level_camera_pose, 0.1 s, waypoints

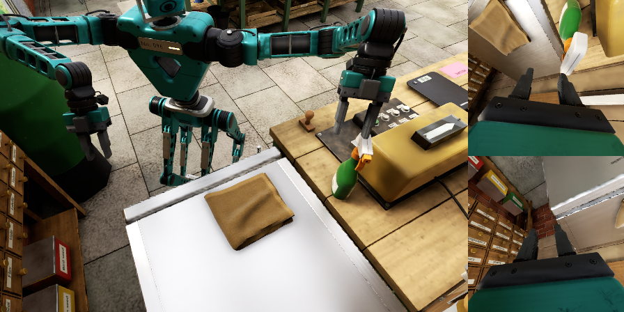R -386 553 449, 6 88 -47, 99 0 13, 35. L 252 434 409, -12 88 -46, 97 2 -23, 50. Camera 697, -2 79 62, 100 3 0
R404638362506588453599500513035 L563609352488588454597502477050

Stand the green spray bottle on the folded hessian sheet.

R404639362506588452599500513035 L568609350489589455598502480050
